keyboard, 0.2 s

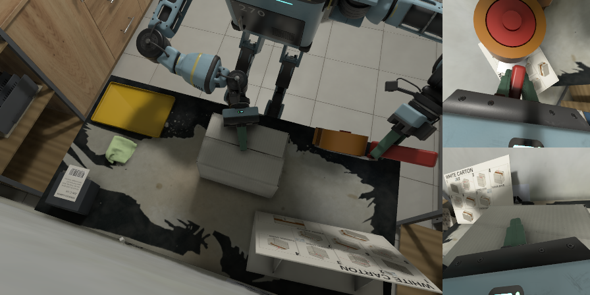R 53 810 351, 8 26 -96, -100 0 -8, 0. L 365 628 253, -49 72 -49, 74 64 21, 22. Base. Camera 1727, -2 92 40, 100 2 0

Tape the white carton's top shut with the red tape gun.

L> a37 r46 w6 k14 e3 j2 x22
